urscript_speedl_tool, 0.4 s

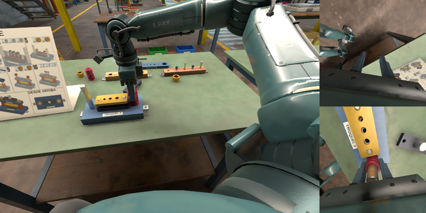R -98 303 392, 1 100 0, -15 0 99, 35. L -496 142 31, 0 100 0, -79 0 61, 40. Base. Head -32 43. Camera 381, 0 68 73, 100 0 0

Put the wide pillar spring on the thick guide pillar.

speedl(in_tool([-0.002, -0.003, 0.004, 0.01, 0.00, 0.00]), a=5) # right
rq_move(151) # right
speedl(in_tool([0.000, 0.000, 0.000, 0.00, 0.00, 0.00]), a=5) # left
rq_move(163) # left
set_base([0.000, 0.000, 0.000])
set_head([0.00, 0.00])
